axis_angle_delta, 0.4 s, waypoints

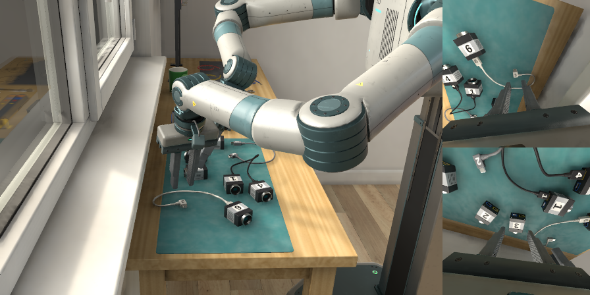R 600 31 60, 43 10 -90, -22 98 0, 62. L 635 176 68, 10 -27 -96, 93 36 -1, 30. Base. Camera 606 1150 611, -6 -91 -42, -100 5 3

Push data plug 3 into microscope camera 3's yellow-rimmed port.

right position: 0.0 0.0 -0.2
left position: 0.0 0.0 -0.6; rotation: -0.12 -0.58 -0.81 0.5
base: 0.0 0.0 0.0
